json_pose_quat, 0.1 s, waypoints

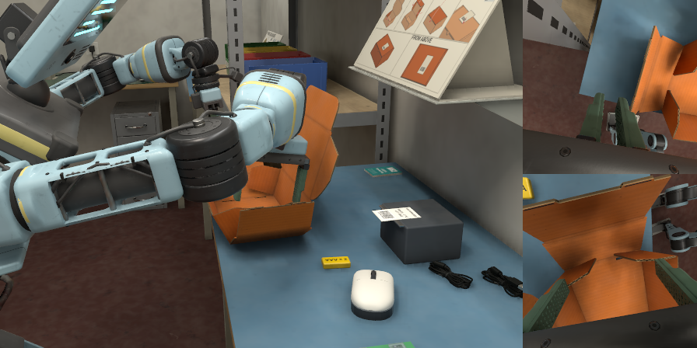R 561 -77 100, -17 2 -98, -98 5 17, 109. L 544 310 131, 14 -8 -99, -6 -100 7, 16. Base. Camera 291 -1000 474, 26 91 -32, 96 -28 -3
{"right": {"position": [0.561, -0.077, 0.100], "rotation": [0.057, 0.686, -0.722, -0.066], "gripper": 0.109}, "left": {"position": [0.544, 0.310, 0.131], "rotation": [0.036, 0.997, -0.028, 0.069], "gripper": 0.016}, "base": [0.000, 0.000, 0.000]}

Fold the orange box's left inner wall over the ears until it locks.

{"right": {"position": [0.562, -0.078, 0.093], "rotation": [0.062, 0.688, -0.720, -0.069]}, "left": {"position": [0.546, 0.310, 0.093], "rotation": [0.039, 0.996, -0.028, 0.069], "gripper": 0.014}}
